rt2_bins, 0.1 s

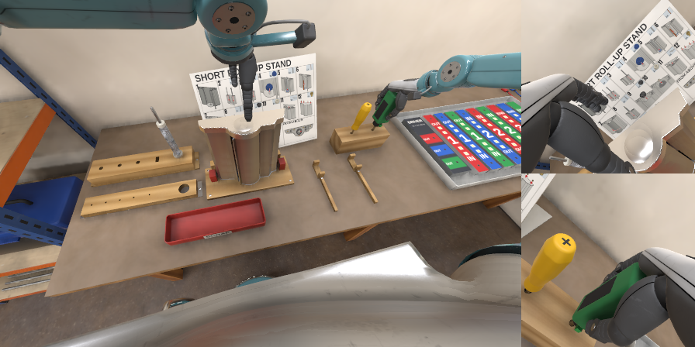R 547 -551 156, 3 0 -100, 100 -5 3, 36, tips 15 21 124, 23 71 125, 6 71 125. L 483 -67 337, 0 0 -100, -100 4 0, 96, tips 15 12 123, 21 -106 124, 4 -106 125. Base. Camera 132 -17 583, 53 -13 -84, -24 -97 0

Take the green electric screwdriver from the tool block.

0 128 128 132 128 128 128 198 128 128 128 128 128 128 128 128 128 128 128 128 128 128 128 0 128 128 128 128 128 128 128 128 128 128 128 128
